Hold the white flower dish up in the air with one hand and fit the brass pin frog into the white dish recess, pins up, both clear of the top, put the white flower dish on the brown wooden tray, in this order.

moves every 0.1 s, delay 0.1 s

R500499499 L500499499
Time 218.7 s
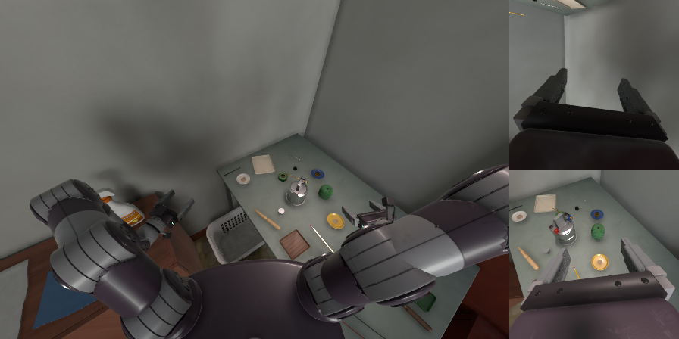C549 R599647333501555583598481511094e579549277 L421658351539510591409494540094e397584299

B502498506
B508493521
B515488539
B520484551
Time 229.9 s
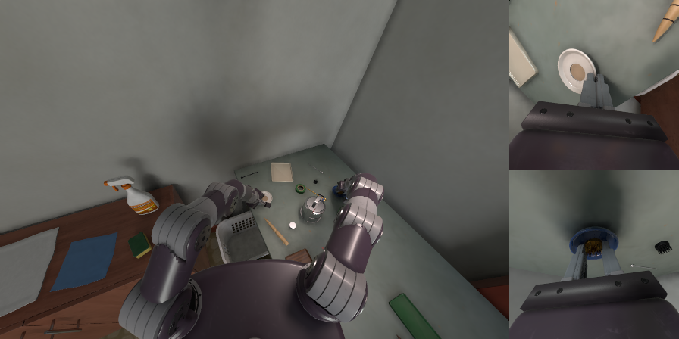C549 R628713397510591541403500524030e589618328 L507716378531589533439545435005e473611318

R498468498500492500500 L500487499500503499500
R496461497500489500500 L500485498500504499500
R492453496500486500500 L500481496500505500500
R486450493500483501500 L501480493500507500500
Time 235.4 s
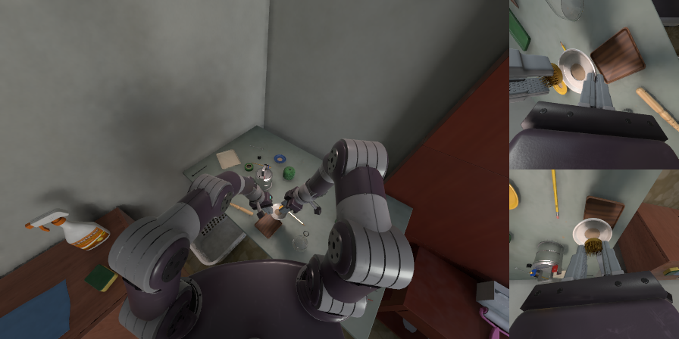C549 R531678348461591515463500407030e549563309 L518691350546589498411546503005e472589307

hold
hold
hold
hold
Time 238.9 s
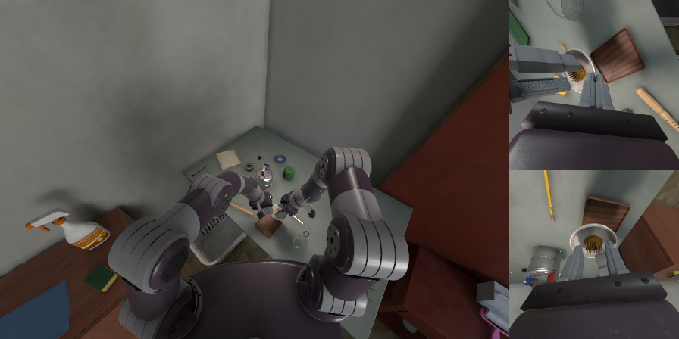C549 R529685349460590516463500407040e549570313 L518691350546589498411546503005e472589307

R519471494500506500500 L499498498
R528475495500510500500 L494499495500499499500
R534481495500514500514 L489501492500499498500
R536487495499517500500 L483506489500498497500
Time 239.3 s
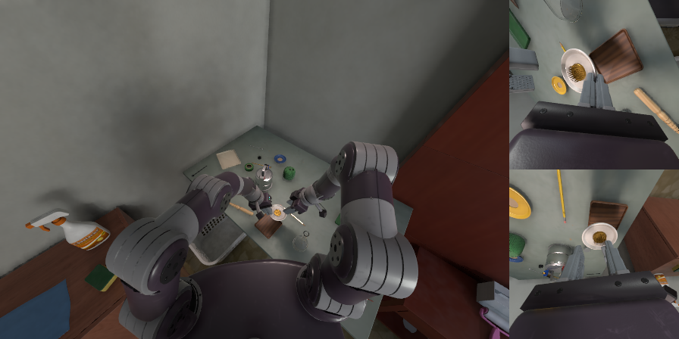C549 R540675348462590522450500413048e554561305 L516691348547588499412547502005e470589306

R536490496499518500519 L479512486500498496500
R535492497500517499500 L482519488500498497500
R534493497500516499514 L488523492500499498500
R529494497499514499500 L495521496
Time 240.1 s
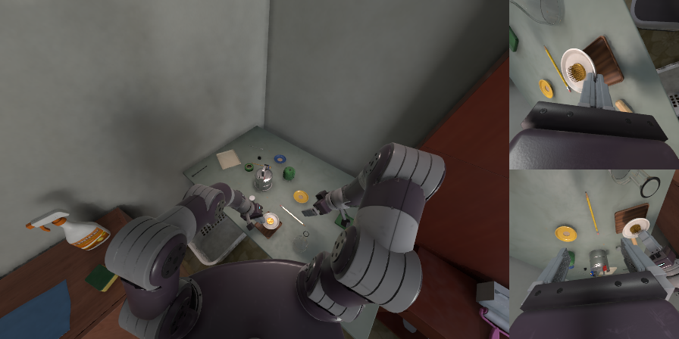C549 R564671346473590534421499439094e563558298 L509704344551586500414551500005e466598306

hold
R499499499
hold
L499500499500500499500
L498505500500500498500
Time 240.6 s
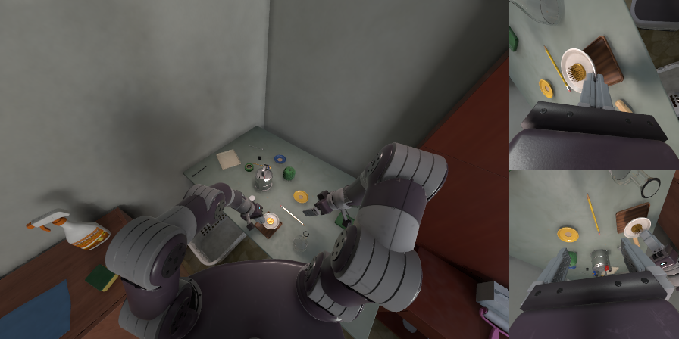C549 R564671346473590534421499439094e563558298 L509704344551586500414551500005e466598306

L497510501499500497500
L496515502500500496500
L496518502500499497500
L497518500
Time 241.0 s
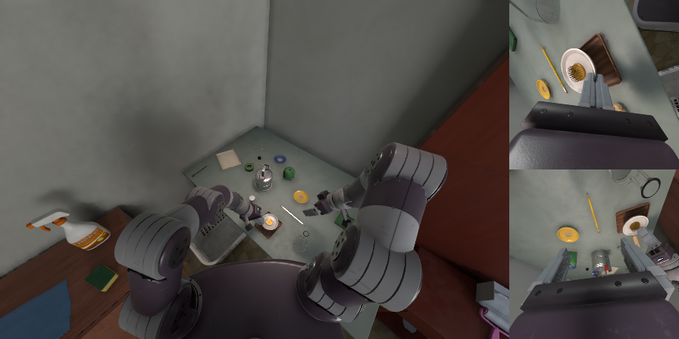C549 R564671346473590534421499439094e563558298 L508710345554584499416554499005e465605308

L499516499
L500511499
L499506499
L499502499
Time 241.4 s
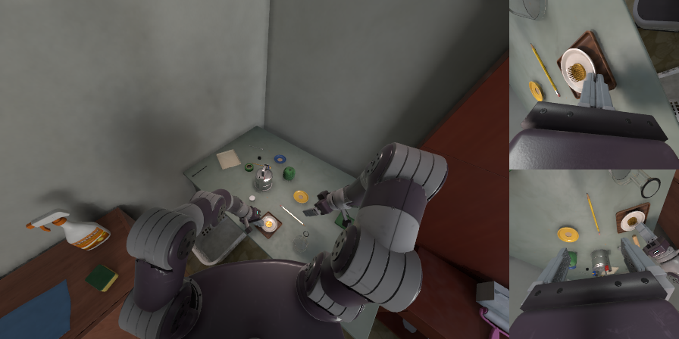C549 R564671346473590534421499439094e563558298 L508716345554584499416554499005e465610309

hold
hold
L499499499500500500510
L499499499500500500505
hold
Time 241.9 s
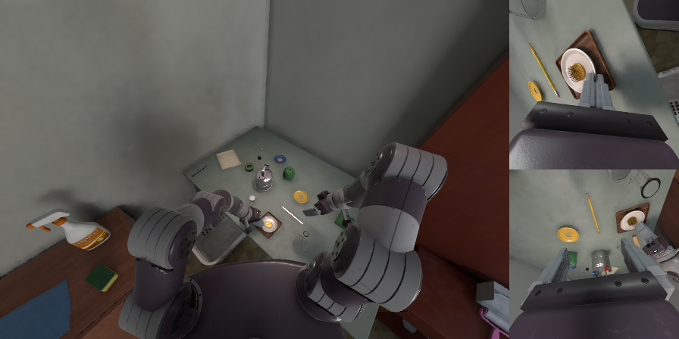C549 R564671346473590534421499439094e563558298 L508716345554584500416554499005e465610309

hold
hold
hold
L499498499
L497493499
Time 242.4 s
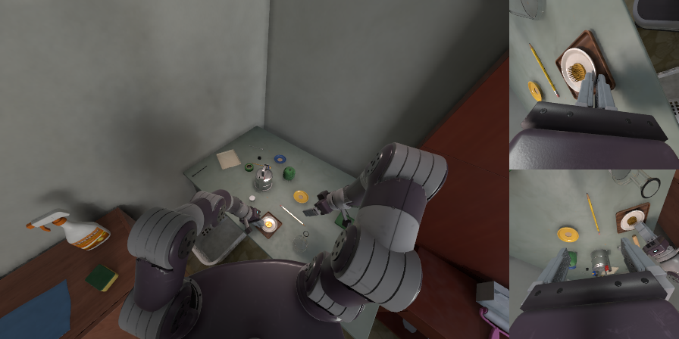C549 R564671346473590534421499439094e563558298 L508716345554584500416554499010e465610309

L494485499
L490476499
L487469499
L485461499
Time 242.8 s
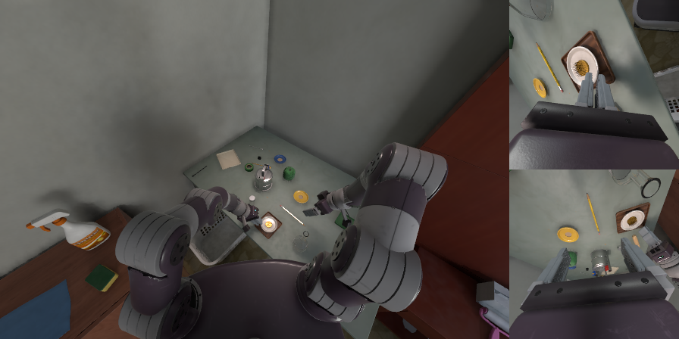C549 R564671346473590534421499439094e563558298 L504707345554584500416554499010e462601307

L484457499500501500540
L486461499499501500540
L489468500499501500540
L492477499499500500540
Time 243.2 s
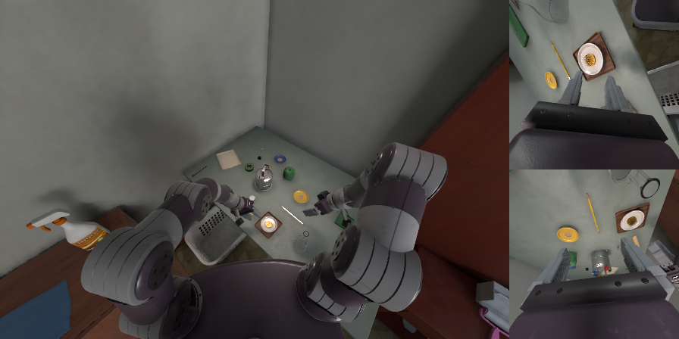C549 R564671346473590534421499439094e563558299 L499691345554584500416554500051e458588303

L494485499500500500540
L497492499500501500513
hold
L499499499
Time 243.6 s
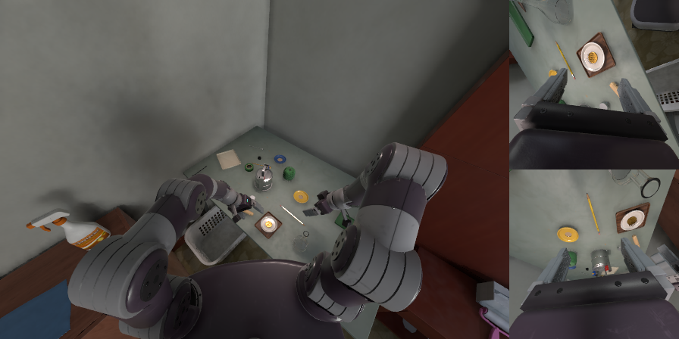C549 R564671346473590534421499439094e563558299 L497687345554584499416554500094e457585302

hold
hold
hold
hold
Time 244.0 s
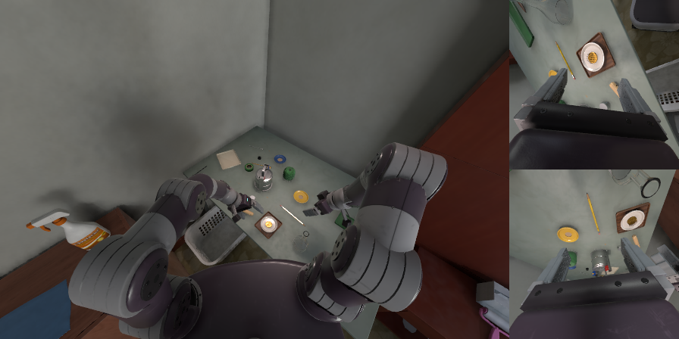C549 R564671346473590534421499439094e563558299 L497687345554584499416554500094e457585302

hold
hold
hold
hold
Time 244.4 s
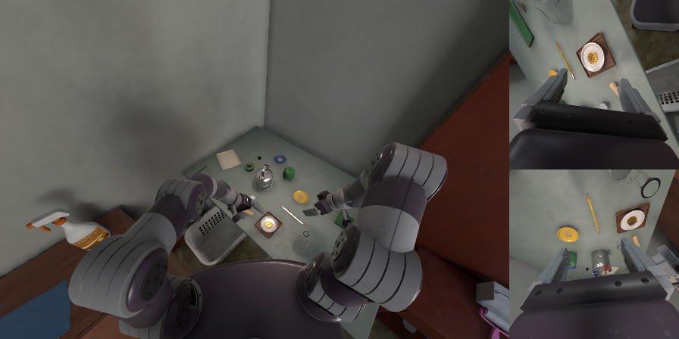C549 R564671346473590534421499439094e563558299 L497687345554584499416554500094e457585302

hold
hold
hold
hold
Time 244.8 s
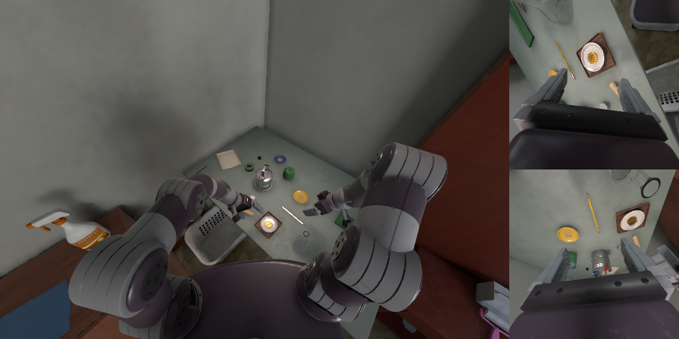C549 R564671346473590534421499439094e563558299 L497687345554584499416554500094e457585302

done
